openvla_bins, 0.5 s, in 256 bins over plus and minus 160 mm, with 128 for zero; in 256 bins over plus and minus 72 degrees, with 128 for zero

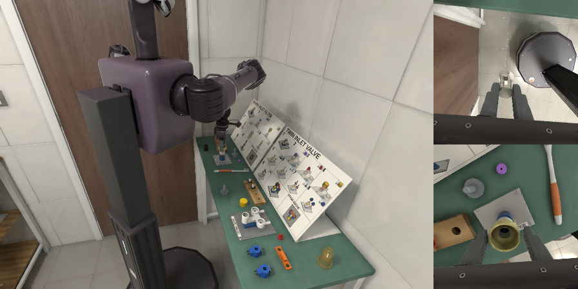R 31 11 1228, 0 87 48, -15 48 -86, 55. L -228 -63 1187, 0 87 49, 23 48 -85, 19. Base. Camera 701, 0 -87 -49

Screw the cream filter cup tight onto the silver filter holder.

128 128 128 128 99 112 34 128 128 128 128 128 128 1 128 128 128
